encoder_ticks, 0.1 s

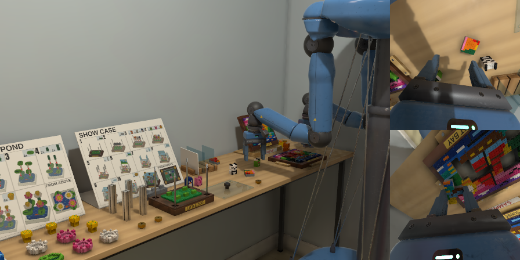R joints -11 -14 125 0 -111 35, 336 -167 81, 0 -1 -100, 41 91 -1, 39. L joints 5 -10 120 0 -110 -37, 362 240 73, 0 -1 -100, 52 85 -1, 72. Torso joints 661. Base. Camera -801 1725 603, 71 -67 -21, -69 -72 0
1922,1893,3470,2042,783,2450,39,2109,1933,3417,2053,793,1632,72,661,0,0,2048

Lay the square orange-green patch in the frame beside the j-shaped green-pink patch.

1839,1870,3465,2049,810,2335,29,2194,1929,3397,2047,814,1494,72,661,0,0,2048
